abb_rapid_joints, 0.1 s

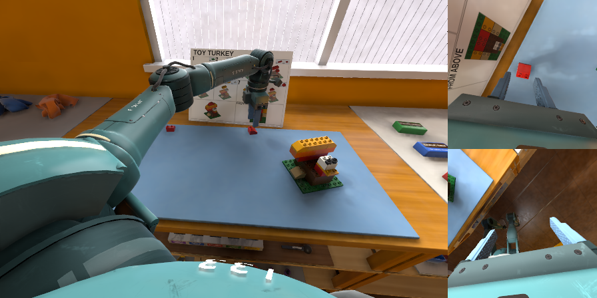R joints -9 130 33 103 -47 97 -149, 359 -319 300, 0 0 -100, 0 -100 0, 110. L joints 91 32 -88 48 -91 93 -24, 616 311 68, -1 0 -100, -65 -76 0, 47. Torso joints 260. Base. Head 38 41. Camera 96 52 415, 59 46 -66, 61 -79 0
T_ROB_R: MoveAbsJ [-9.0,129.6,33.0,103.3,-46.8,97.5,-148.7], vmax, fine, tool0;
T_ROB_R: g_MoveTo 110.0;
T_ROB_L: MoveAbsJ [91.4,32.1,-88.1,48.4,-90.7,93.0,-24.1], vmax, fine, tool0;
T_ROB_L: g_MoveTo 47.4;
Set_torso [259.5];
Set_base [0.0,0.0,0.0];
Set_head [37.8,41.2];

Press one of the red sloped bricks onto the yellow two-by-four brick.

T_ROB_L: MoveAbsJ [90.6,32.2,-88.3,48.7,-90.9,91.9,-23.9], vmax, fine, tool0;
